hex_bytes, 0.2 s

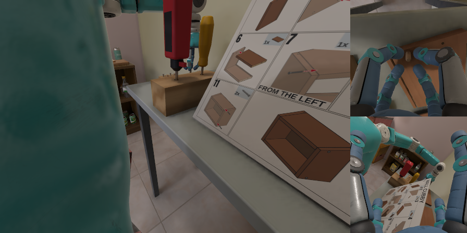R 267 -254 -23, -81 7 59, 58 25 77, 126, tips 0 -73 123, 72 0 123, 0 72 123, -72 0 123. L 67 113 576, 2 100 1, 25 -2 97, 23, tips 0 18 123, 18 0 123, 0 -18 123, -18 0 123. Base. Head 60 33. Camera 159, 0 54 84, 100 0 0

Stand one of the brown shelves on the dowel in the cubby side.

80080080080080080000080080080080080080080080080080080080079877A68F7657607FFD0A800800800800800800800800800800800800800800800800800
